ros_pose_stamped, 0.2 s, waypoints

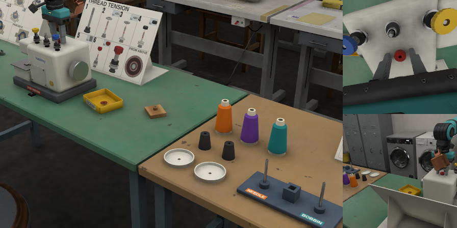R 506 -226 205, 0 0 -100, 29 96 0, 40. Camera -930 -1293 819, 81 34 -47, 39 -92 0
pose: {position: {x: 0.5060, y: -0.2260, z: 0.2054}, orientation: {x: 0.146, y: 0.989, z: 0.000, w: 0.001}}
gripper: {position: 0.0398}

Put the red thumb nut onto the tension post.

pose: {position: {x: 0.5059, y: -0.2258, z: 0.2051}, orientation: {x: 0.146, y: 0.989, z: 0.000, w: 0.001}}
gripper: {position: 0.0000}
